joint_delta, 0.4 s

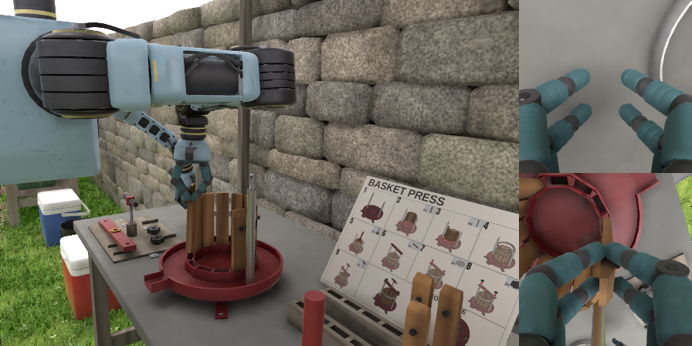R joints 91 8 -99 101 -89 79 123, 357 64 232, -3 3 -100, -87 50 4, 0, tips 19 -7 130, 19 7 130, -19 12 131, -19 -12 131. L joints 82 54 -123 61 -81 39 24, 553 472 64, 25 7 -97, 93 25 26, 26, tips 19 21 131, 19 -21 131, -19 -21 131, -19 21 131. Torso joints 729. Base. Camera -33 -768 493, 56 80 -22, 82 -57 3

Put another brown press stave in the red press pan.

R496509488521467476478501t500501499i500499500m500494498r500505499 L500500500500500500500501t500499500i500500500m500500500r500500500 B500500500
